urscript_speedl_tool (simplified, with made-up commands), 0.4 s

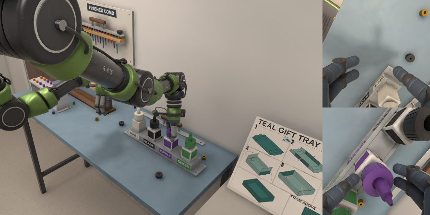R 64 682 959, -2 97 25, -7 -25 97, 51, tips 0 -35 146, 12 33 146, -12 34 146. L -238 640 1074, 0 100 0, 22 0 98, 51, tips 0 35 145, 12 -34 147, -12 -34 146. Base. Camera 804, 1 50 86, 100 -3 0

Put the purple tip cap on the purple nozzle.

right: speedl(in_tool([-0.004, 0.004, -0.020, 0.01, 0.43, -1.69]), a=5)
right: rq_move(151)
right: set_thumb([0.000, 0.000, 0.000])
right: set_index([0.000, 0.000, 0.000])
right: set_middle([0.000, 0.000, 0.000])
left: speedl(in_tool([0.000, 0.000, -0.001, 0.00, 0.00, 0.00]), a=5)
left: rq_move(149)
left: set_thumb([0.000, 0.000, 0.000])
left: set_index([0.000, 0.000, 0.000])
left: set_middle([0.000, 0.000, 0.000])
set_base([0.000, 0.000, 0.000])
